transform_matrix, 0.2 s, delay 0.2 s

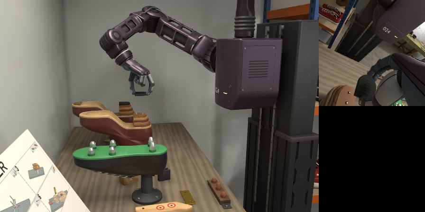R 370 -125 274, -1 0 -100, -89 45 1, 38, tips 11 13 104, 19 64 105, 6 63 105, -9 36 47, -19 35 42. Base. Camera 559 902 456, -24 -95 -22, -97 24 -1
matrix: -0.446 -0.895 -0.010 0.370 -0.895 0.446 0.003 -0.125 0.002 0.011 -1.000 0.274; gripper: 0.038; thumb: 0.011 0.013 0.104; index: 0.019 0.064 0.105; middle: 0.006 0.063 0.105; ring: -0.009 0.036 0.047; little: -0.019 0.035 0.042
base: 0.000 0.000 0.000

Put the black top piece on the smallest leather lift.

matrix: -0.446 -0.895 -0.010 0.370 -0.895 0.446 0.002 -0.124 0.002 0.010 -1.000 0.274; gripper: 0.023; thumb: 0.013 0.031 0.101; index: 0.018 0.057 0.105; middle: 0.006 0.056 0.103; little: -0.018 0.035 0.042
base: 0.003 -0.051 0.140
